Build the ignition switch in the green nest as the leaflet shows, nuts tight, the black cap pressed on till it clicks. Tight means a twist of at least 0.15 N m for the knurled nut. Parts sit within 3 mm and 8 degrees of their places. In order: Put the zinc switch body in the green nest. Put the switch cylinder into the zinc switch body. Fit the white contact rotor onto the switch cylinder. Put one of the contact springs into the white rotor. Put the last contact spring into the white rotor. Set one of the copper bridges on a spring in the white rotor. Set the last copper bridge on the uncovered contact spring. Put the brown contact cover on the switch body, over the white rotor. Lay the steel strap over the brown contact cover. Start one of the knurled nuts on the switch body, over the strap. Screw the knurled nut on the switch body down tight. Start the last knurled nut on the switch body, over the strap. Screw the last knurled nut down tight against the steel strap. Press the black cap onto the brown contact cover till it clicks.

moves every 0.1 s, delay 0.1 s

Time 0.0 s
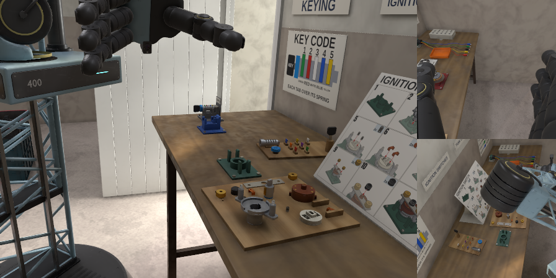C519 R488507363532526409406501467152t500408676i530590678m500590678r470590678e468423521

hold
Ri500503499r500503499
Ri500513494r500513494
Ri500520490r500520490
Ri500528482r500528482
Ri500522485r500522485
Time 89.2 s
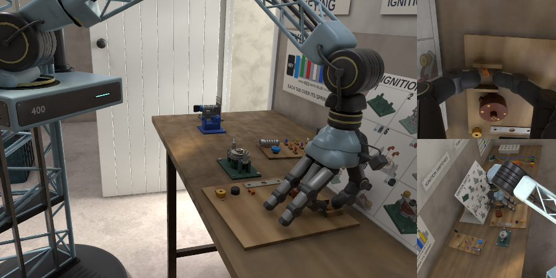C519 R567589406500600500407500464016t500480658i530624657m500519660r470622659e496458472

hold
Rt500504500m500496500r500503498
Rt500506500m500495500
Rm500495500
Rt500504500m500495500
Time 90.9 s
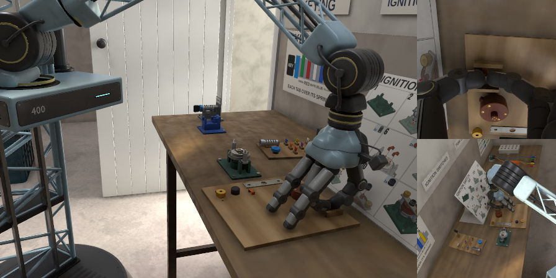C519 R567589407500600500407500464001t500486658i530614666m500510660r470616665e496458472

R499487500i500497502r500497502
R492480497
R480477493
R470485489501500500500
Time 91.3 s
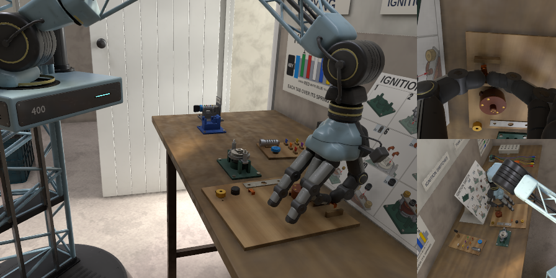C519 R566585406500600500407500464001t500486658i530609669m500510660r470611668e494455473

R466497488
R472510490501500501500
R484517495
R494515498
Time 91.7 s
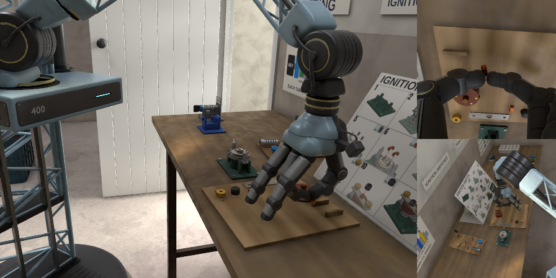C519 R553583402500600501407501464001t500486658i530608669m500510660r470610669e489447471

R498509500
hold
hold
hold
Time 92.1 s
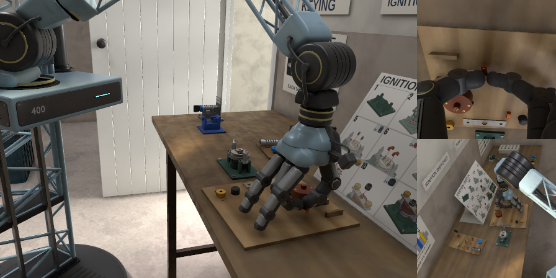C519 R552587402500600501407500464001t500486658i530608669m500510660r470610669e490449470

R500501500
R500503500
R500504500
R500504499
R500503499
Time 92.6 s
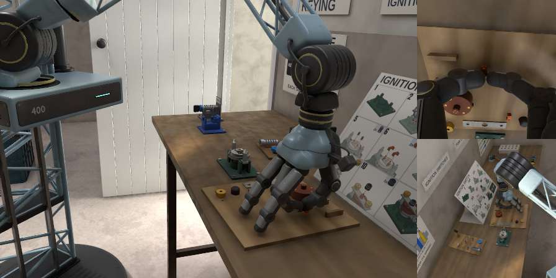C519 R552588402500600501407500464001t500486658i530608669m500510660r470610669e490449470

R500503500
R500502500
hold
R500500500
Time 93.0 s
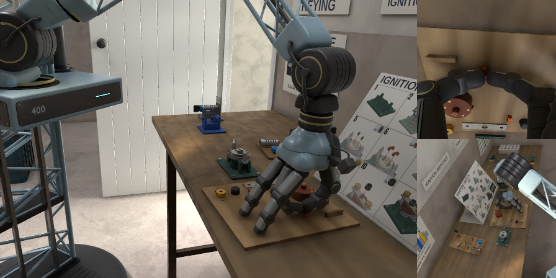C519 R552589402499600501407500463001t500486658i530609669m500510660r470610669e491450469

hold
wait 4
Rt500502499m500497499
Rt500501500m500499500
Rt500499500i500500501m500501500
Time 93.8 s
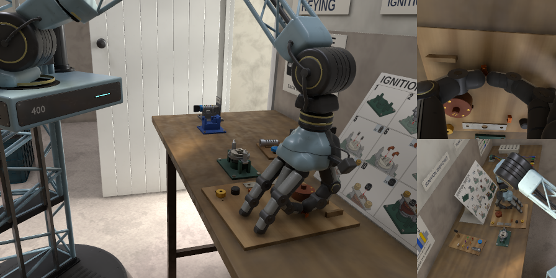C519 R552589402499600501407500463001t500486658i530609669m500510660r470610669e491450470

Ri500500501
Rt500498500i500499500m500502500
Rt500498500i500501499m500502500
Rt500496500i500500499m500504500
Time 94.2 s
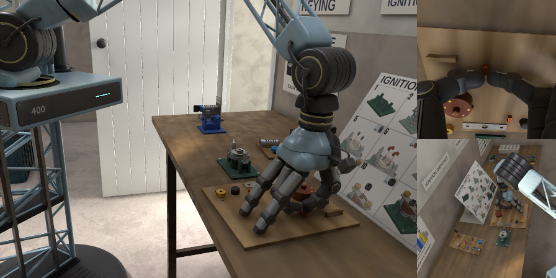C519 R552589402499600501407500463002t500485658i530610669m500511660r470610669e491450470

R500500500t500496500i500504497m500505500r500505496
Rt500497500i500510493r500510493
Ri500513490r500512491
Rr500509492
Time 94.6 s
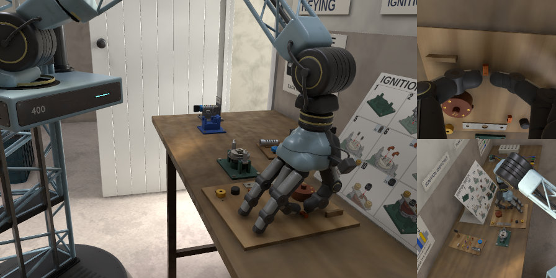C519 R552589402499600501407500463010t500482658i530611667m500515660r470612667e491450469

Rr500505495
Ri500503497r500505496
Rr500505496
R500499500
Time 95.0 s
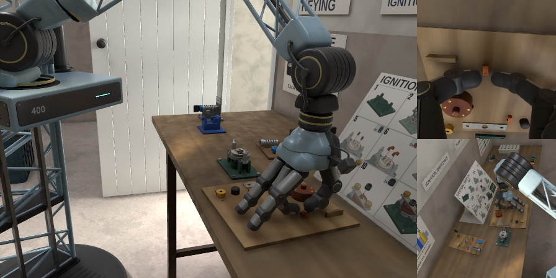C519 R552589402500600501407500464012t500481658i530623658m500516661r470619662e491450469

R500498500r500504497
R500496500
R500491500
R500487500
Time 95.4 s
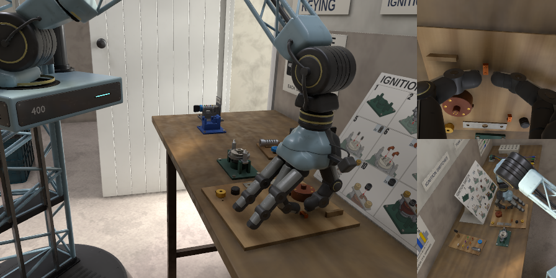C519 R552588402500600501407500464012t500481658i530624657m500516661r470625657e490449469

R500487500
R500490500
R500494500
hold
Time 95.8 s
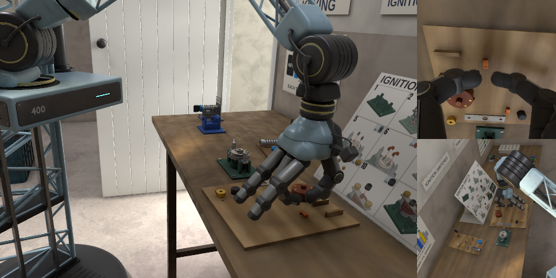C519 R552583402500600501407500464012t500481658i530624657m500516661r470624658e489447470

hold
R500499500500499500500
R500492500500494500500t500498500m500502500
R500485499500487500500
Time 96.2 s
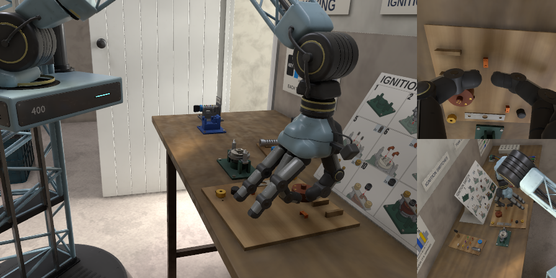C519 R552583402500600501407500463012t500481658i530624657m500516661r470624658e488446470

R501486499500477500500
R501492499500467500500
R502496498501462499500
R503497498501462499500m500500499
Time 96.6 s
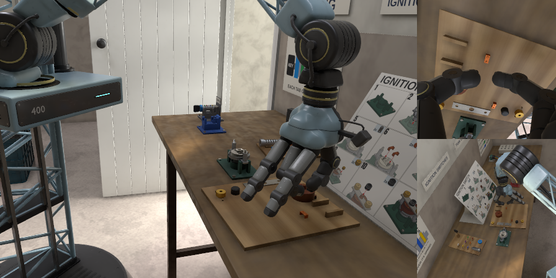C519 R552578402499600500423500436016t500479658i530624657m500518661r470624658e485442467

R502500498500462499500
R502504499500462500500
R501505499501462500500
R501505499501462499500
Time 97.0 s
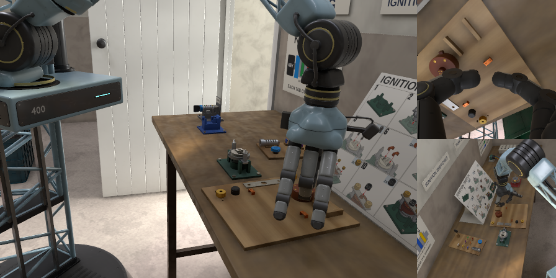C519 R553578401500600500470500405016t500479658i530624657m500518660r470624658e483439460

R500505500500462499500e496497486
R500506500500464499500e497499487
R500509500500471500500
R499511499500480500500
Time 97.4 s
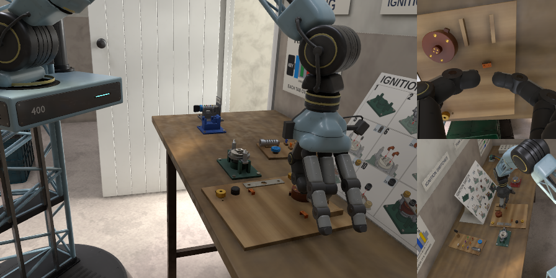C519 R554580401500600500525500403016t500479658i530624657m500518660r470624658e481438453

R500508500500490500500
hold
hold
hold
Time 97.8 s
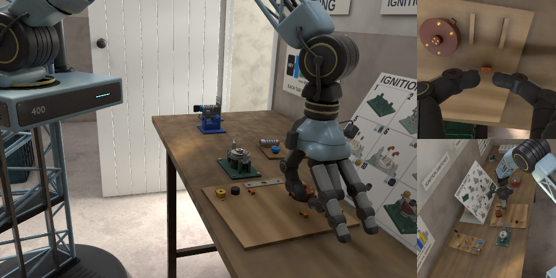C519 R553583401500600500543500410016t500479658i530624657m500518660r470624658e481440450

hold
R499507499500501500500
R499513499
R499516499500501500500
R500513499
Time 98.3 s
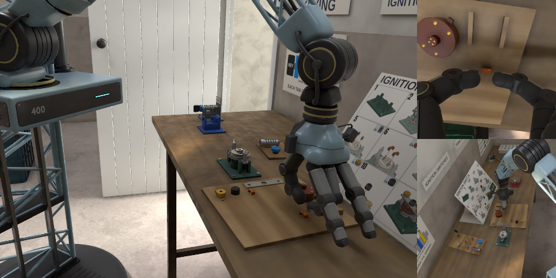C519 R553585400500600500542500409016t500479658i530624657m500518660r470624658e482441450

R499507500
R500502500
hold
hold
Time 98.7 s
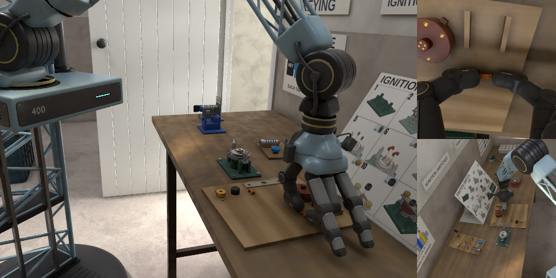C519 R553590400500600500541500409016t500479658i530624657m500518660r470624658e483443449

Rt500502500m500499500
Rt500505500m500495500
Rt500505500
Rt500505500m500495500
Rt500499500m500499500
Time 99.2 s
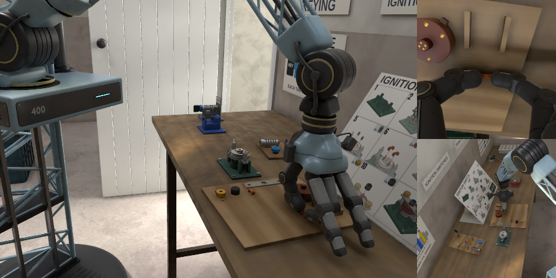C519 R553590400500600500541500409010t500482658i530624657m500515660r470624658e483443449

Rt500501498i500498502m500497498r500499501
Ri500495504r500496504
Rt500502498i500494505m500496498r500494505
Ri500493506m500497499r500494505
